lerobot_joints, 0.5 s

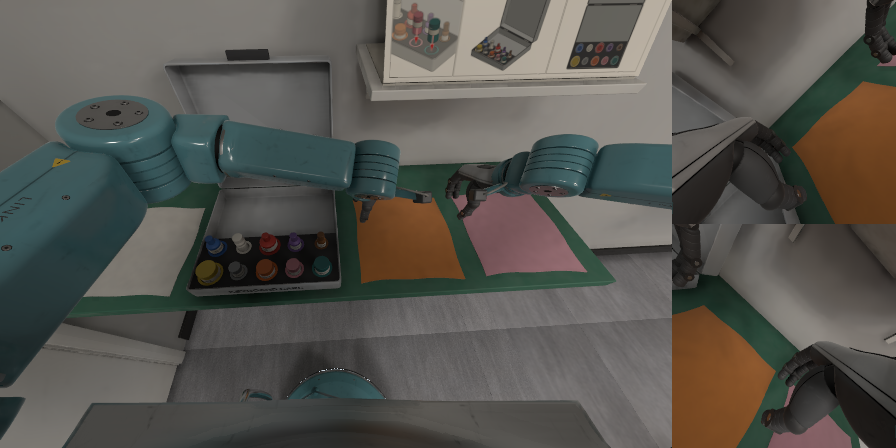R joints 118 65 -122 120 -129 54 -111, 523 -286 91, 0 0 -100, 100 3 0, 47, tips 15 16 124, 22 78 126, 4 78 125. L joints 100 2 -99 95 51 -86 99, 514 -62 91, 0 0 -100, -100 -3 0, 47, tips 15 -16 124, 21 -77 126, 4 -78 126. Torso joints 225. Base. Camera 176 0 489, 59 0 -81, 0 -100 0
{"right_j1.pos": 118.2, "right_j2.pos": 64.6, "right_j3.pos": -121.6, "right_j4.pos": 120.5, "right_j5.pos": -128.6, "right_j6.pos": 53.6, "right_j7.pos": -110.5, "right_grip.pos": 49, "right_thumb_x.pos": 14.9, "right_thumb_y.pos": 15.8, "right_thumb_z.pos": 124.5, "right_index_x.pos": 21.5, "right_index_y.pos": 78.2, "right_index_z.pos": 125.5, "right_middle_x.pos": 3.7, "right_middle_y.pos": 78.0, "right_middle_z.pos": 125.1, "left_j1.pos": 100.3, "left_j2.pos": 2.4, "left_j3.pos": -99.2, "left_j4.pos": 95.0, "left_j5.pos": 50.9, "left_j6.pos": -85.5, "left_j7.pos": 98.9, "left_grip.pos": 49, "left_thumb_x.pos": 14.7, "left_thumb_y.pos": -15.6, "left_thumb_z.pos": 124.4, "left_index_x.pos": 21.2, "left_index_y.pos": -77.1, "left_index_z.pos": 125.8, "left_middle_x.pos": 3.8, "left_middle_y.pos": -77.9, "left_middle_z.pos": 125.6, "t1.pos": 225.4, "forward.pos": 0.0, "left.pos": 0.0, "turn_left.pos": 0.0}

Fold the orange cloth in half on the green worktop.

{"right_j1.pos": 109.3, "right_j2.pos": 63.9, "right_j3.pos": -122.8, "right_j4.pos": 122.6, "right_j5.pos": -141.6, "right_j6.pos": 52.5, "right_j7.pos": -100.8, "right_grip.pos": 49, "right_thumb_x.pos": 15.1, "right_thumb_y.pos": 15.3, "right_thumb_z.pos": 123.7, "right_index_x.pos": 21.5, "right_index_y.pos": 77.6, "right_index_z.pos": 124.8, "right_middle_x.pos": 3.7, "right_middle_y.pos": 78.1, "right_middle_z.pos": 125.1, "left_j1.pos": 95.0, "left_j2.pos": -1.3, "left_j3.pos": -104.0, "left_j4.pos": 93.1, "left_j5.pos": 45.7, "left_j6.pos": -84.3, "left_j7.pos": 104.5, "left_grip.pos": 49, "left_thumb_x.pos": 14.8, "left_thumb_y.pos": -15.9, "left_thumb_z.pos": 125.1, "left_index_x.pos": 21.2, "left_index_y.pos": -77.3, "left_index_z.pos": 125.8, "left_middle_x.pos": 3.8, "left_middle_y.pos": -78.0, "left_middle_z.pos": 125.5, "t1.pos": 225.7, "forward.pos": 0.0, "left.pos": -0.2, "turn_left.pos": 0.0}
